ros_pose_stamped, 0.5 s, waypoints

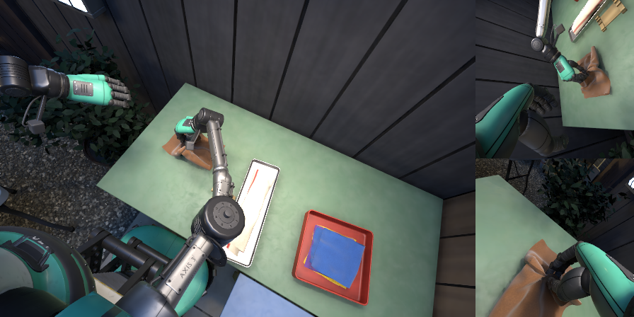R 547 24 819, -1 -1 -100, -3 100 -1, 0, tips 15 41 123, 23 55 125, 6 54 124, -10 43 56, -22 41 51. L 468 196 1029, 43 24 -87, -46 89 1, 52, tips 15 -14 124, 21 -80 125, 4 -80 125, -13 -81 121, -27 -83 109. Base. Camera 238 -305 1560, 41 15 -90, 45 -89 5
right_pose: {position: {x: 0.5473, y: 0.0238, z: 0.8189}, orientation: {x: 0.013, y: -1.000, z: 0.003, w: 0.006}}
right_gripper: {position: 0.0000}
right_thumb: {thumb_x: 0.0150, thumb_y: 0.0410, thumb_z: 0.1227}
right_index: {index_x: 0.0233, index_y: 0.0548, index_z: 0.1249}
right_middle: {middle_x: 0.0064, middle_y: 0.0539, middle_z: 0.1245}
right_ring: {ring_x: -0.0101, ring_y: 0.0427, ring_z: 0.0562}
right_little: {little_x: -0.0219, little_y: 0.0415, little_z: 0.0508}
left_pose: {position: {x: 0.4677, y: 0.1959, z: 1.0289}, orientation: {x: -0.230, y: 0.939, z: 0.065, w: 0.246}}
left_gripper: {position: 0.0516}
left_thumb: {thumb_x: 0.0151, thumb_y: -0.0138, thumb_z: 0.1237}
left_index: {index_x: 0.0213, index_y: -0.0805, index_z: 0.1251}
left_middle: {middle_x: 0.0038, middle_y: -0.0804, middle_z: 0.1251}
left_ring: {ring_x: -0.0126, ring_y: -0.0808, ring_z: 0.1215}
left_little: {little_x: -0.0275, little_y: -0.0827, little_z: 0.1092}
base: {forward: 0.0000, left: 0.0000, turn_left: 0.000}

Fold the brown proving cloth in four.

right_pose: {position: {x: 0.5479, y: 0.0228, z: 0.8265}, orientation: {x: 0.013, y: -1.000, z: 0.003, w: 0.006}}
right_thumb: {thumb_x: 0.0170, thumb_y: 0.0520, thumb_z: 0.1186}
right_index: {index_x: 0.0227, index_y: 0.0491, index_z: 0.1226}
right_middle: {middle_x: 0.0058, middle_y: 0.0495, middle_z: 0.1224}
right_ring: {ring_x: -0.0106, ring_y: 0.0421, ring_z: 0.0567}
right_little: {little_x: -0.0216, little_y: 0.0415, little_z: 0.0507}
left_pose: {position: {x: 0.4676, y: 0.1959, z: 1.0289}, orientation: {x: -0.230, y: 0.939, z: 0.066, w: 0.246}}
left_gripper: {position: 0.0513}
left_thumb: {thumb_x: 0.0151, thumb_y: -0.0139, thumb_z: 0.1237}
left_index: {index_x: 0.0212, index_y: -0.0802, index_z: 0.1251}
left_middle: {middle_x: 0.0039, middle_y: -0.0799, middle_z: 0.1250}
left_ring: {ring_x: -0.0126, ring_y: -0.0804, ring_z: 0.1215}
left_little: {little_x: -0.0275, little_y: -0.0824, little_z: 0.1091}
base: {forward: 0.0001, left: -0.0001, turn_left: 0.000}
